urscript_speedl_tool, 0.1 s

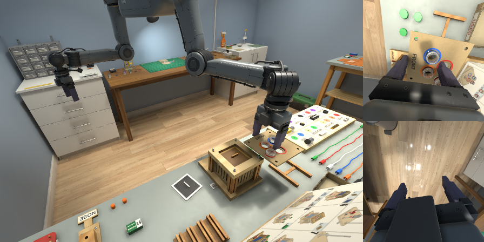R -650 392 913, 0 100 0, -76 0 65, 94. L 281 407 485, -1 100 0, 49 1 -87, 76. Base. Camera 565, -3 54 84, 100 5 0

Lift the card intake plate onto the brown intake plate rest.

speedl(in_tool([0.000, 0.000, 0.000, 0.00, 0.00, 0.00]), a=5) # right
rq_move(0) # right
speedl(in_tool([0.183, 0.098, 0.063, 0.00, 0.00, 0.00]), a=5) # left
rq_move(64) # left
set_base([0.000, 0.000, 0.00])
